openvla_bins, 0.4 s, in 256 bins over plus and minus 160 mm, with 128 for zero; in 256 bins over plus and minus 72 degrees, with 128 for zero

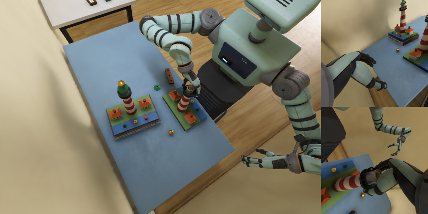R 134 -76 674, -14 52 85, 76 60 -24, 47, tips 12 10 104, 17 70 105, 3 68 105. L 371 193 588, -21 -2 98, 92 -35 20, 59, tips 12 -4 104, 18 -76 105, 4 -75 105. Base. Camera 819, 5 -39 -92

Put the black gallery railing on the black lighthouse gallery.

128 128 128 128 128 128 178 129 122 128 128 135 128 128 134 128 128 128 128 128 128 128 189 128 128 128 128 128 128 128 128 128 128 128 128
